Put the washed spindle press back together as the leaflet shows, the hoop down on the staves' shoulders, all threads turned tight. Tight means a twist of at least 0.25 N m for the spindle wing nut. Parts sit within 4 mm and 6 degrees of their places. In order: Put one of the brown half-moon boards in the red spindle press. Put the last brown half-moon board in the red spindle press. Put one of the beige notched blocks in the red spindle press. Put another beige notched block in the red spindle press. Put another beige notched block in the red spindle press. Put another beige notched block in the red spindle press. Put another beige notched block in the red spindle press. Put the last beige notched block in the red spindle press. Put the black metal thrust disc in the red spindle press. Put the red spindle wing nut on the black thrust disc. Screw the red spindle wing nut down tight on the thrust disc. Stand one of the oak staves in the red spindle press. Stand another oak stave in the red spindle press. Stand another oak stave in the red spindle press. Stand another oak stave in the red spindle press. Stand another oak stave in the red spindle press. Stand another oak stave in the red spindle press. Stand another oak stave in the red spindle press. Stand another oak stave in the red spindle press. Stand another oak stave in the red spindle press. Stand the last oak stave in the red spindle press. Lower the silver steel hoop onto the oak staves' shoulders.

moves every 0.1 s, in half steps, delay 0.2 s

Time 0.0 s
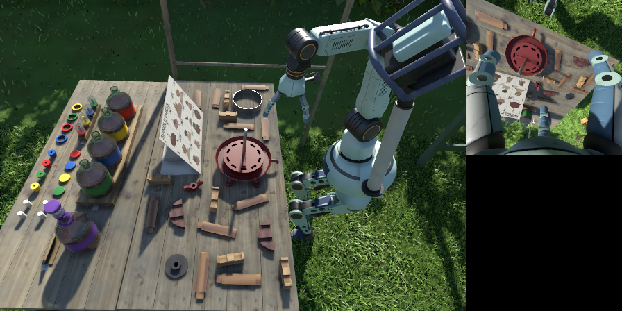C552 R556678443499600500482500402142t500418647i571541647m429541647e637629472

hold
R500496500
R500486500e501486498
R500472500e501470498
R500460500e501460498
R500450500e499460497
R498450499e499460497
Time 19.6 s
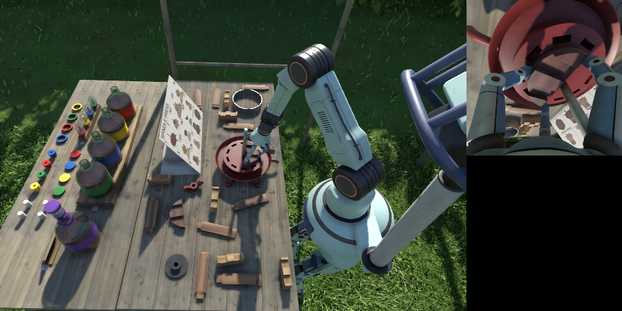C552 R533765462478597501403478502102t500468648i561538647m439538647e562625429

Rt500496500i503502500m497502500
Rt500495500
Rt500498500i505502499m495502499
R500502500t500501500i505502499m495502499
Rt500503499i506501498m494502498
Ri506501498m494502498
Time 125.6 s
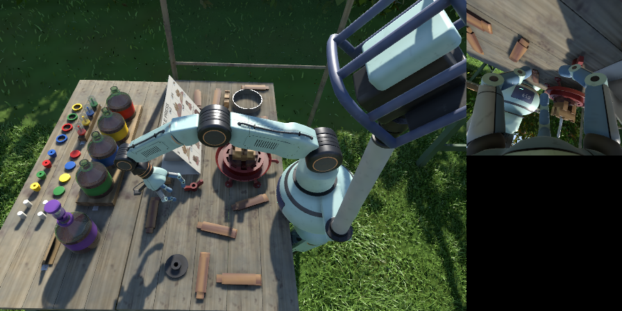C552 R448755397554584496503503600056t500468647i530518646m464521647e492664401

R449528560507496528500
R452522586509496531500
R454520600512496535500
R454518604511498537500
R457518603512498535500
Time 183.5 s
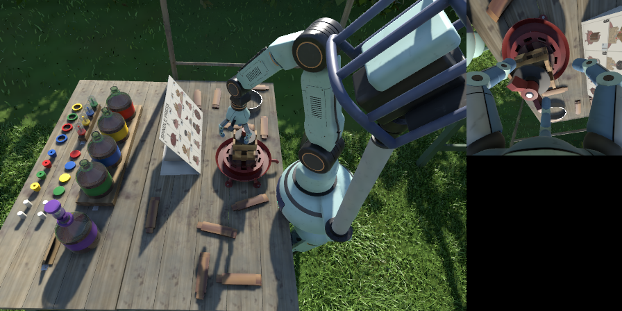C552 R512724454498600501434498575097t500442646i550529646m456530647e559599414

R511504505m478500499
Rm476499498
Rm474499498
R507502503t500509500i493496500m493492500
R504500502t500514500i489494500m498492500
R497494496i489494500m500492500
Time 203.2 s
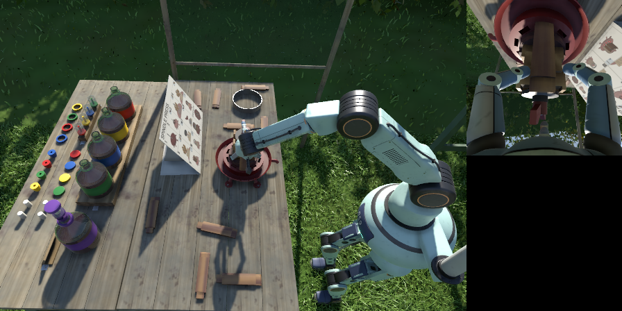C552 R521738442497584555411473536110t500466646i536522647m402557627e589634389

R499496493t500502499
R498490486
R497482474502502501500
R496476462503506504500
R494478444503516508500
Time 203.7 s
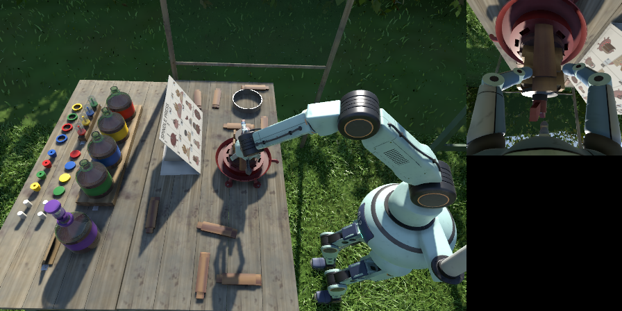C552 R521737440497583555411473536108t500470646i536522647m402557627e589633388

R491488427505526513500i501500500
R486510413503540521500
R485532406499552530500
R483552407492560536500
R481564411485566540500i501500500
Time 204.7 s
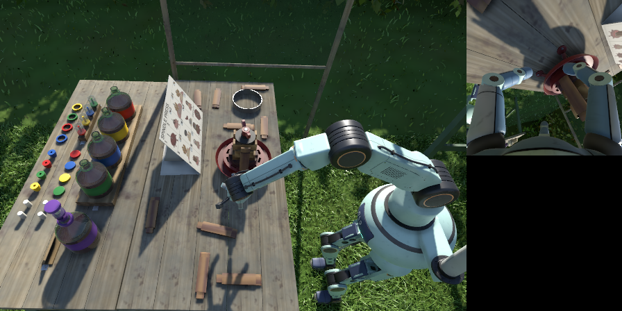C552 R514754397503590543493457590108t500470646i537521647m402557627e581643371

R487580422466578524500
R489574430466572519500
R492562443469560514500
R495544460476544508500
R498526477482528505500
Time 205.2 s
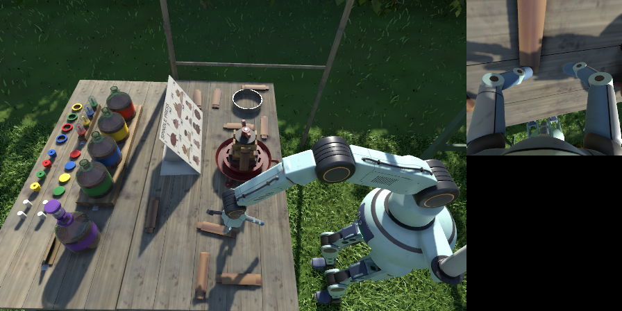C552 R510776375502599514562488577108t500470646i537521647m402557627e575656368

R499512488
R501504498497504501500
R500500500
hold
hold
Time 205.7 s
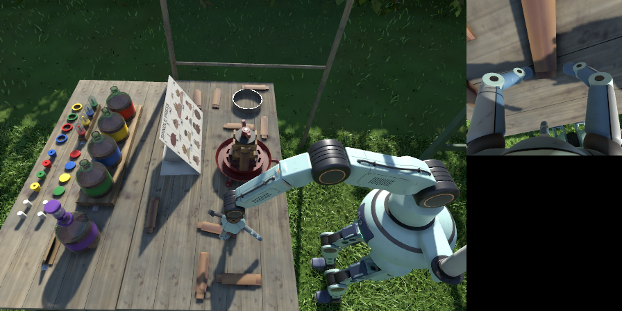C552 R509781370501600504576497565108t500470646i537521647m402557627e573661369

R500506500500498500500
R501512498
R501518498
R501522498
R501520498
R500514500
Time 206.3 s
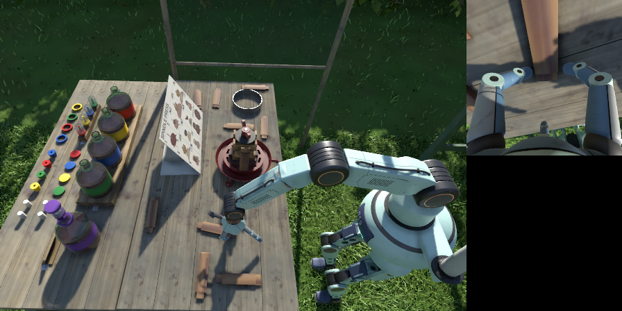C552 R509784370501600504575497566108t500470646i537521647m402557627e573662369

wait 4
Rt500501499
hold
Rt500499500
Rt500499501
Ri494496500
Ri495497501
Ri495497501
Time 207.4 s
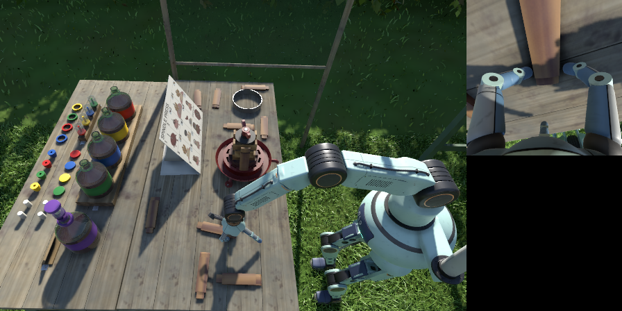C552 R509787370501600504575497566108t500470646i537521647m402557627e572664369

Ri494497501
Ri494497500
Rt500501499i493496499
Rt500500499i492496498
Ri492495498
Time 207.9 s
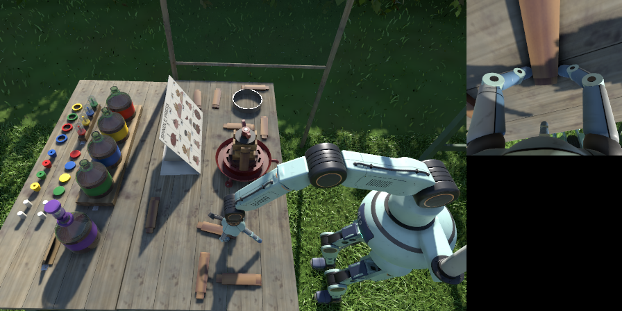C552 R509786370501600504575497566102t500470646i528516648m402557627e572664369

Rt500502499i492495497
Ri493494497
Rt500505500i493493498
Rt500507500i495493498
Ri496492498
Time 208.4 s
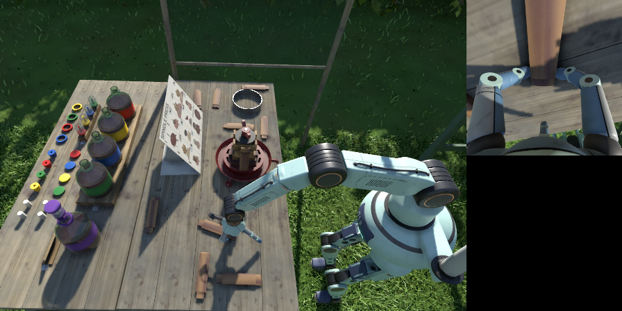C552 R509787370501600503575497566099t500468646i523515647m402557627e572665369

hold
hold
hold
R500496500499500502500
R500486500
R502470501502500505500
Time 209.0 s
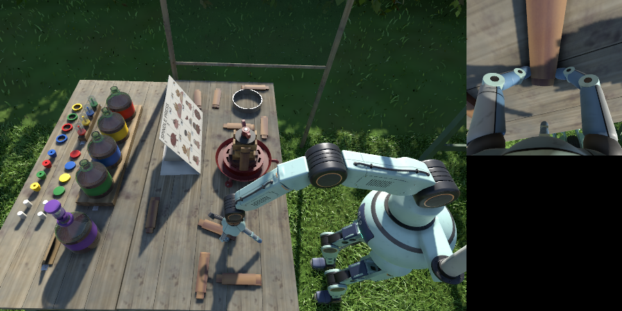C552 R509786370500600503575498566098t500468647i523514647m402557627e572664369

R503458499503500508500
R501446498504500511500
R501438498506498512500
R503436499506498512500
R502438501505500509500
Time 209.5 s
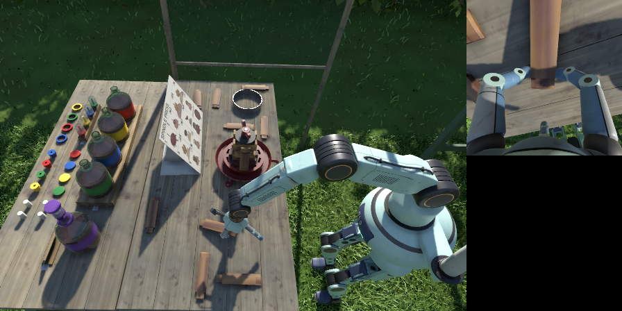C552 R509776370493600505575502566098t500468647i523514647m402557627e575655368

R499438502499500497500
R497436501495502487500
R498440504492502476500
R505442504491502469500
R523446502493500474500
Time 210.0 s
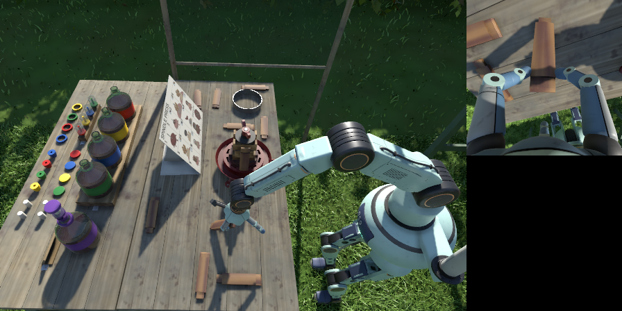C552 R510758370495600505575501566098t500468647i523514647m402557627e581642368

R543448499495500482500
R558458499
R564468502498502495500
R553478501
R534486499
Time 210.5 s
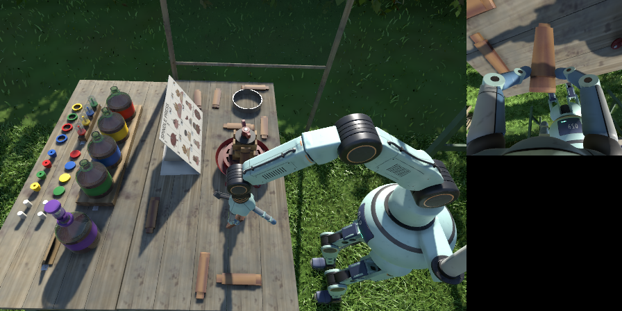C552 R520745370511599500575491566099t500468647i523514647m402557627e585637370

R516494499
hold
hold
hold
B503499500
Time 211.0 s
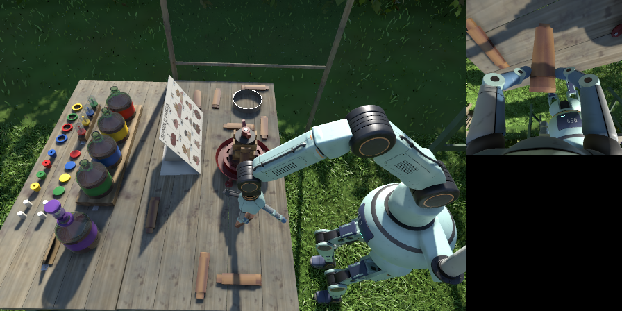C552 R527742370513599499575491565099t500468647i523514647m402557627e590630371

B510495500
B519489501
B529484501
B539479501
B545475501
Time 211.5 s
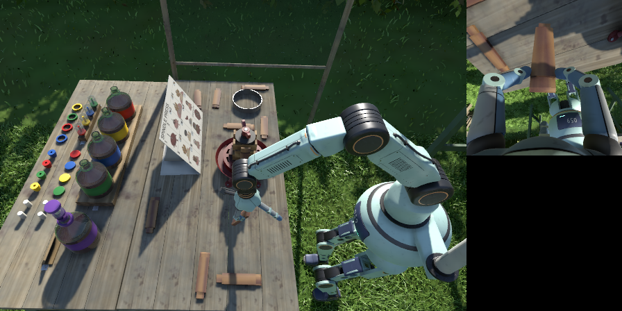C552 R522742373512599500575491565099t500468647i523514647m402557627e586630373

B551472501
B554470501
B557469501
B557469501
B555470502
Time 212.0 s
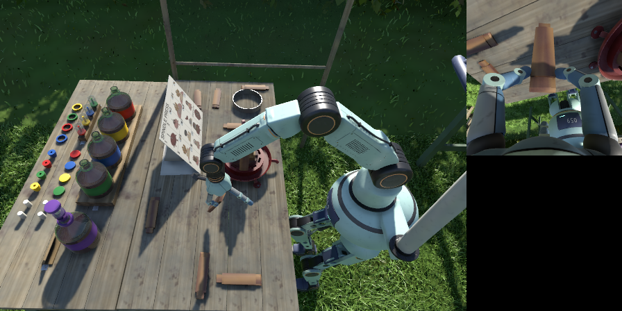C552 R495742388513599500575491566099t500468647i523514647m402557627e561630388

B551472502
B545475501
B537479501
B529484501
B520490500
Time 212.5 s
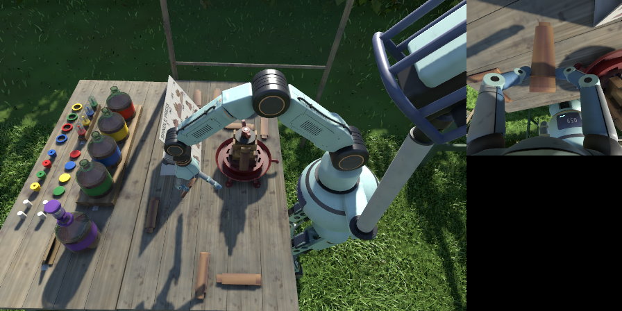C552 R467743404513599499574491566099t500468647i523514647m402557627e532630404

B510495500
hold
hold
hold
hold
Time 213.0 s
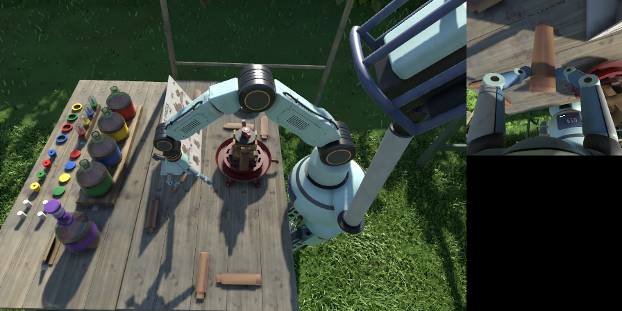C552 R460743408513599500574491566099t500468647i523514647m402557627e523630410

hold
hold
hold
R508492506499490497500
R517484515498478495500
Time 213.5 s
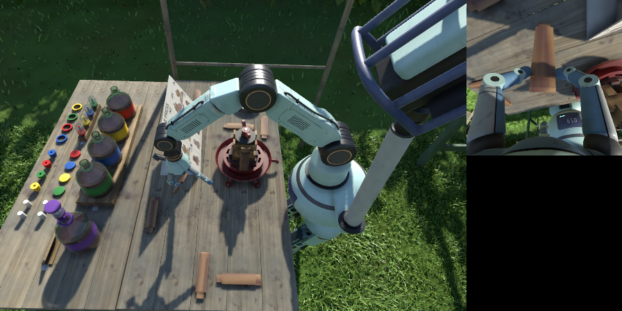C552 R460742408513599500574491566099t500468647i523514647m402557627e523630409

R531472528496464489500
R548462539494448484500
R560454547495434478500
R570454552501424471500
R578456555507420468500
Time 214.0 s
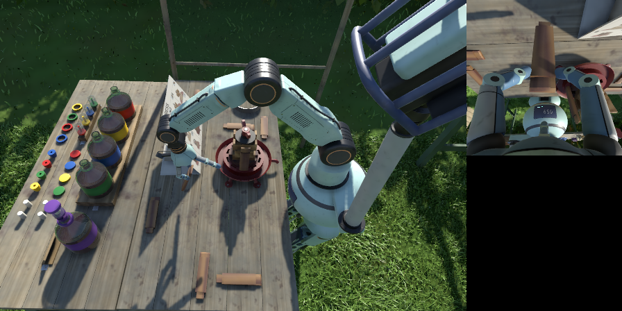C552 R469736415522598502547487587099t500468647i523514647m402557627e526626412

R581462553511422468500
R586470553516428468500
R586482553518438473500
R578500549517452479500
R571514546515466483500
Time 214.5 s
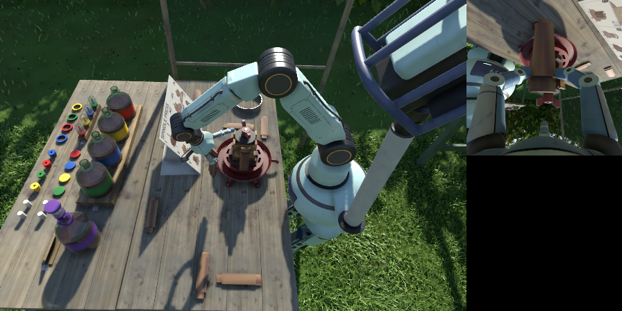C552 R492725431537587532475476594099t500468647i523514647m402557627e535618411

R558522537512480488500
R543524530507490495500
R525520521
R514514513
R505508504
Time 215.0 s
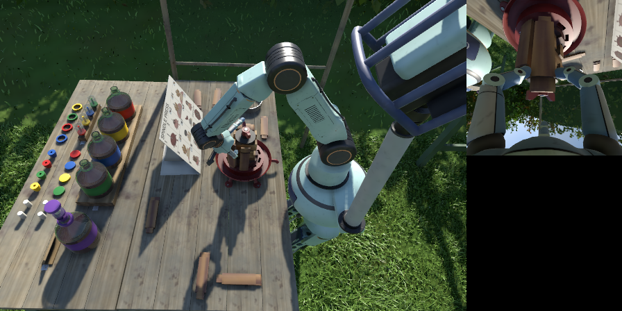C552 R507730442537579549451471582099t500468647i523514647m402557627e540614410

hold
hold
hold
hold
hold
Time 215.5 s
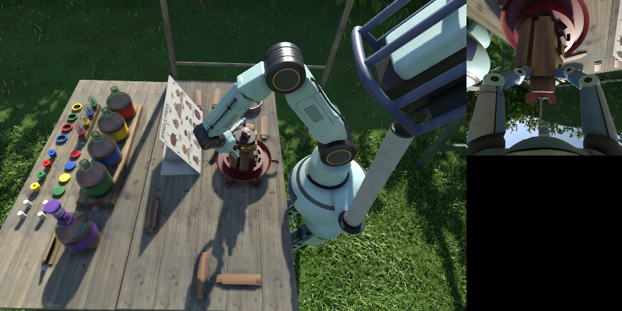C552 R508731443537579549451471582099t500468647i523514647m402557627e539614411

hold
R501502503
R502502505
R504504506502500501500
R504504506
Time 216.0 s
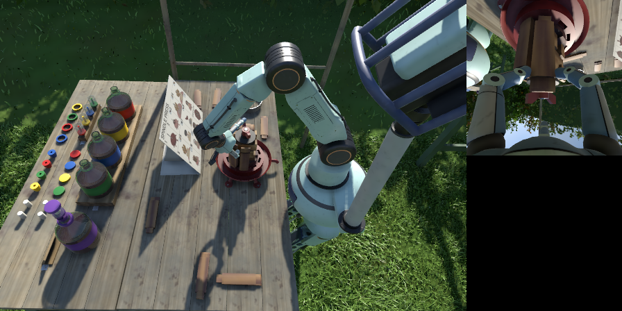C552 R509731443537579549451471582099t500468647i523514647m402557627e539614411

hold
hold
hold
hold
hold
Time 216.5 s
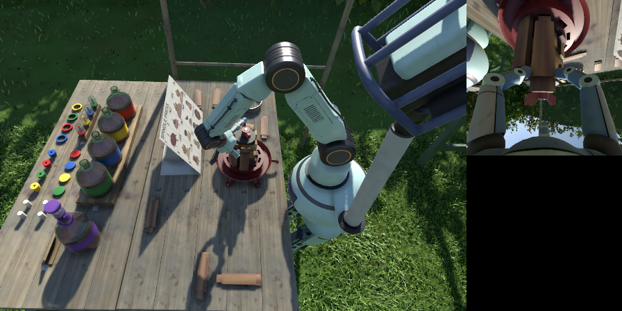C552 R509732444536579550451470582099t500468647i523514647m402557627e539615412

hold
hold
R500502500
R498506499
R498510499499500497500
R500510500
